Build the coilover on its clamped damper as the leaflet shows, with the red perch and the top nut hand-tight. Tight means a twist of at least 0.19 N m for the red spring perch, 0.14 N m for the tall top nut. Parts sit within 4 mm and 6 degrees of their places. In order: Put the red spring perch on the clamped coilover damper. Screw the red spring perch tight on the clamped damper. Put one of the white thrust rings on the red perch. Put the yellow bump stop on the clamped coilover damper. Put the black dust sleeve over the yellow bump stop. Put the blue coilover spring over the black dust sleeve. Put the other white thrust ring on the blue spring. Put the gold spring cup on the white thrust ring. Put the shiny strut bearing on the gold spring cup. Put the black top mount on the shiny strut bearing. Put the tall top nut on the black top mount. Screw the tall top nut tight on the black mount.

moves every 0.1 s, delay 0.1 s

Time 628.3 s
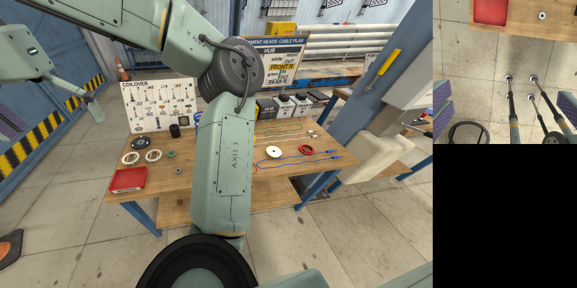C544 R428539305500600500596500527120e506522319 E484544

hold
R500497500
R500491500e500491500
R500484500e500483500
R500482500e501480501
R500486500e501486501
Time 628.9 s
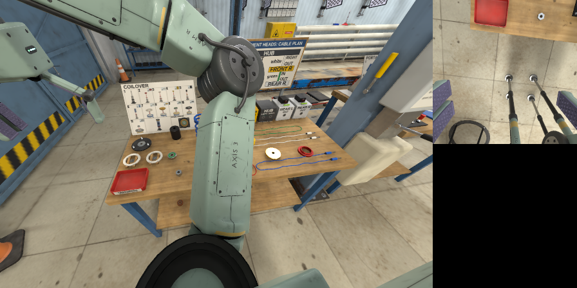C544 R428539305500600500596500527120e506522318 E484544

hold
hold
hold
hold
hold
B500502497
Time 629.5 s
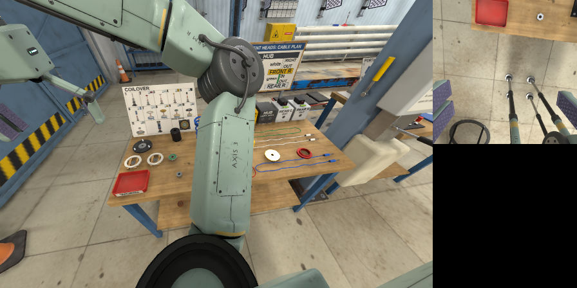C544 R428539305500600500596500527120e506522319 E484544

B500506491
B501512481
B501517472
B502523463
B502527457
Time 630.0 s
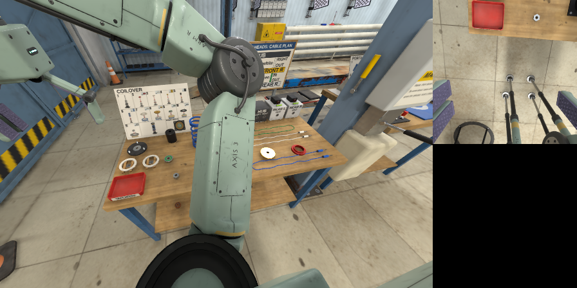C544 R428539305500600500596500527120e505522319 E484544

B502532448
B503536443
B503539437
B504541434
B504543430
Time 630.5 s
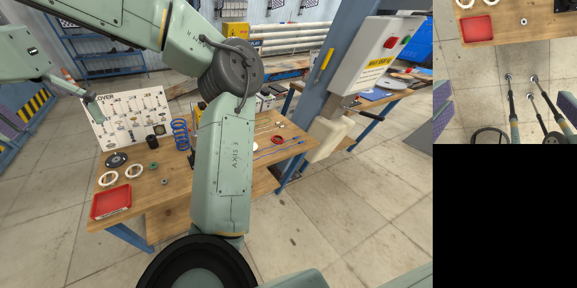C544 R428539305500600500596500527120e505522319 E484544

B505544430
B504544430
B504543430
B504542431
B504541433
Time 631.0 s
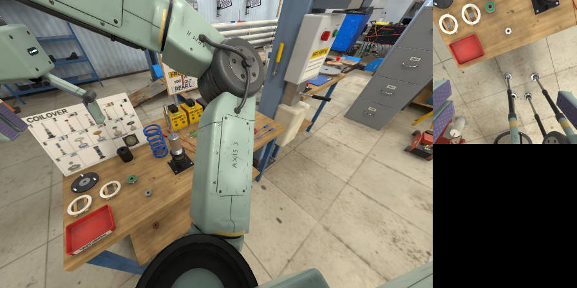C544 R428539305500600500596501527120e505522319 E484544

B504538440
B503534445
B503531450
B502526457
B501521466
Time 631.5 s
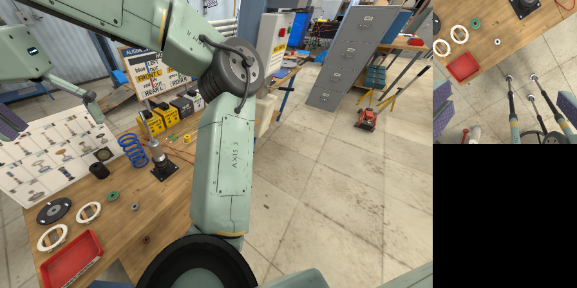C544 R428539305500600500596500527120e505522319 E484544

B500516474
B500510485
B500504493
hold
hold
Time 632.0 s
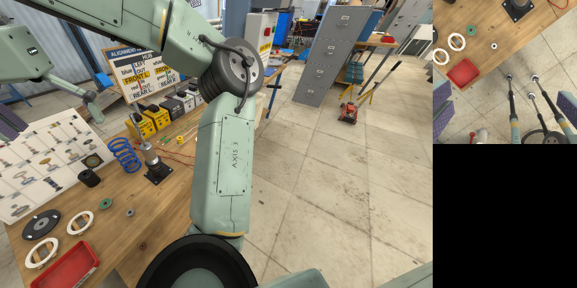C544 R428539305500600500596500527120e506522319 E484544

hold
hold
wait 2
E507499
E530497
E562494
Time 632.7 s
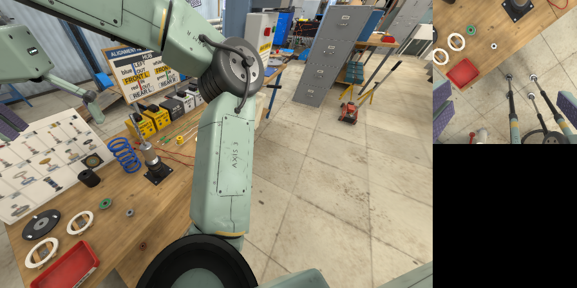C544 R428539306500600500596500527120e506522319 E484544

E592491
E608489
E603489
E577492
hold
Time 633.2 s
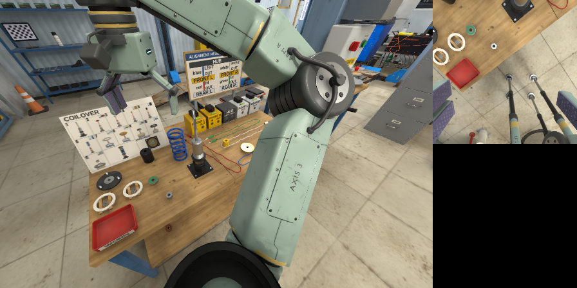C542 R465540328500600500599500485120e542523307 E508542

hold
hold
hold
hold
hold
hold
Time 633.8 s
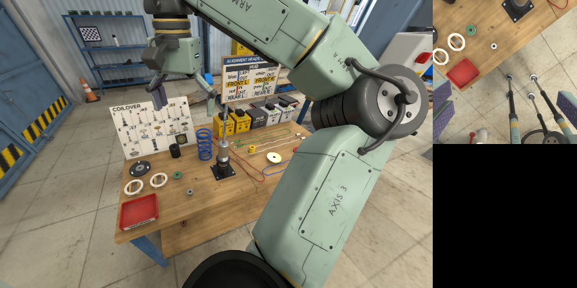C541 R481540332500600500595500470120e553523300 E517541

R505503502
R511507505501501500500
R521514510503502500500
R530520514504502499500
R540526518505503499500
R545529521505504499500
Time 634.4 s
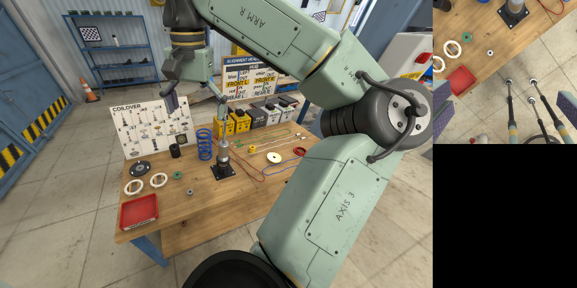C541 R489545335500600503595501468120e560528298 E517541

R547530522505504499500
R546530522506503498500e528517476
R547530522506503498500e526510469
R547529522506504498476e523513473
R547530522506504498500e521521480
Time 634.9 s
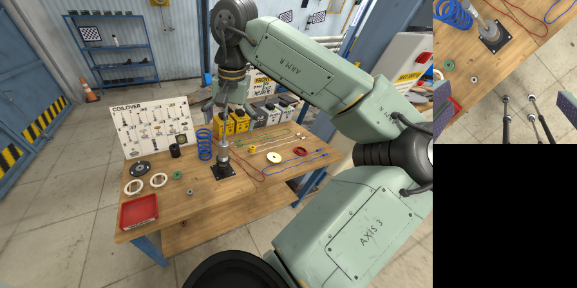C541 R513561346503599513593502462120e575539288 E517541

R546530523506504498500e519521481
R545529522506504498500e515510476
R547529523506504498500e513508476
R547530523506504497500
R546530523506503498500
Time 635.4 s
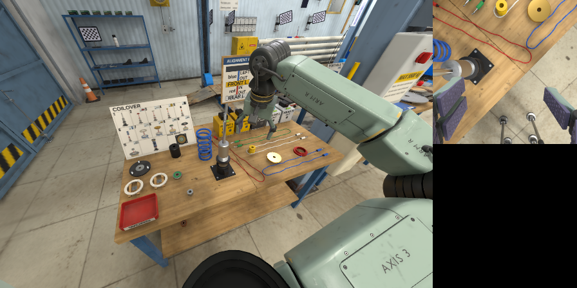C541 R537576358507597522590503456096e584547276 E517541

R545530523506503498500
R547530524506504497500
R546529524506504497500
R546529524506504498500
R546529524506504498500
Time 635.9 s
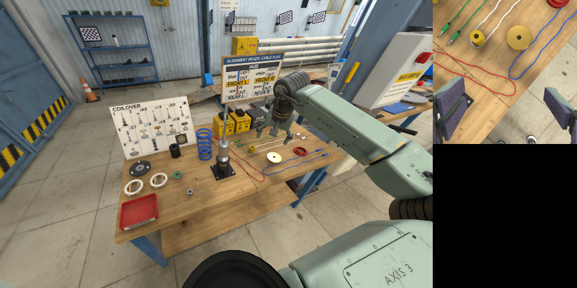C541 R561592369513594530587504451096e589557271 E517541

R546530524506504497500
R545529523506504497500
R546529524506504497500
R547530524506504497500
R545529524505504497500
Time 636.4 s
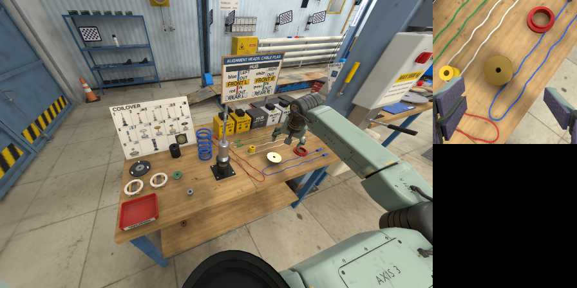C541 R585608381519591538583506445096e591568271 E517541

R545529524505504497500
R546529525506504497500
R547529524506504496500
R545528524506504496500
R542527522506504497500
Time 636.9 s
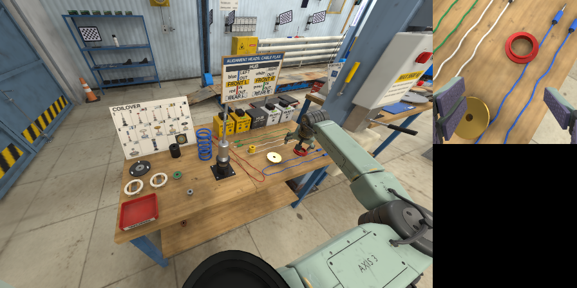C541 R609623393526586544580507440096e590577276 E517541

R536523519505504497500
R525516513
R515509509502501498500
R506503505502501499500
hold
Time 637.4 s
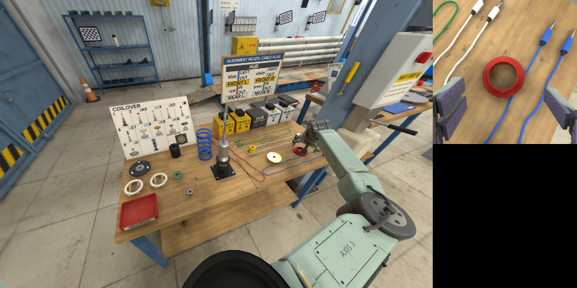C541 R626634401531582547577507437096e587583284 E517541

hold
hold
hold
hold
R502503503
R503508507
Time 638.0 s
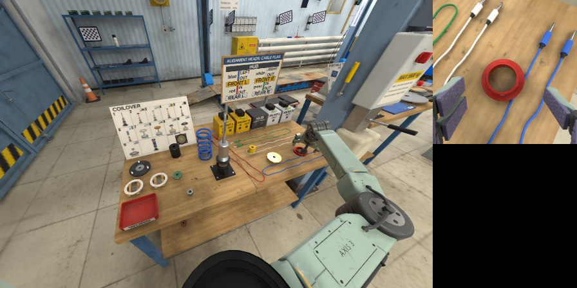C541 R626634401532582548577507436096e587584284 E517541

R505516512
R507521515
R508524516
R508523514
R507518511
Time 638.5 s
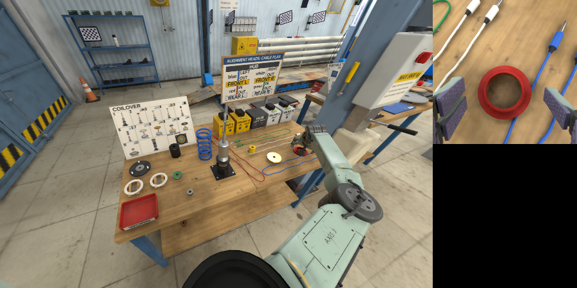C541 R630643408532582548577507436096e582587292 E517541

R505512507
R502506503
hold
R500500500
hold
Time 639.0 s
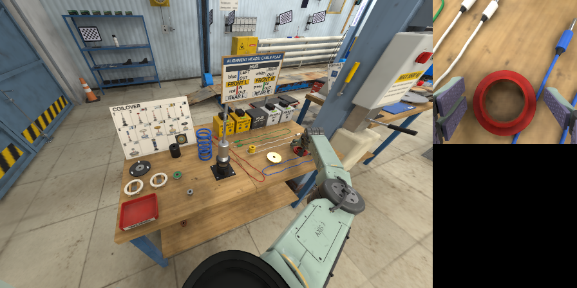C541 R631648411532582548577507436096e578590298 E517541

hold
R500500500500500500470
hold
hold
hold
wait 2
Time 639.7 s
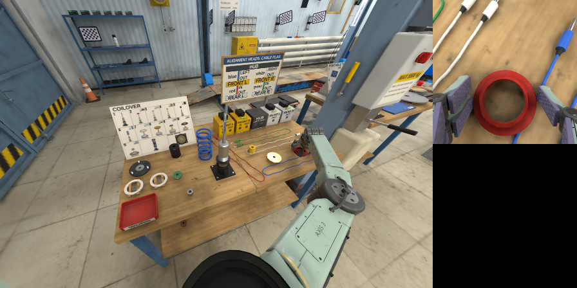C541 R631648411532582548577507436079e578590298 E517541

hold
hold
R500497500
R500491500
R499480500
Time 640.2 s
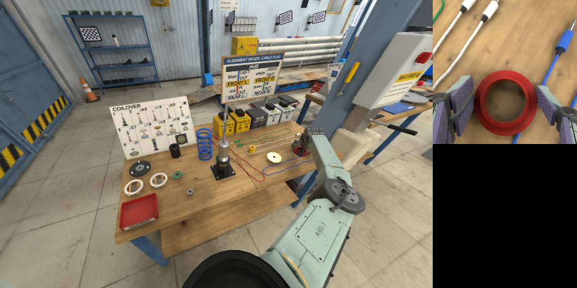C541 R631648410532582548577507436078e578590297 E517541

R495468499
R486460496e510484487
R476455492
R468455489
R464456487
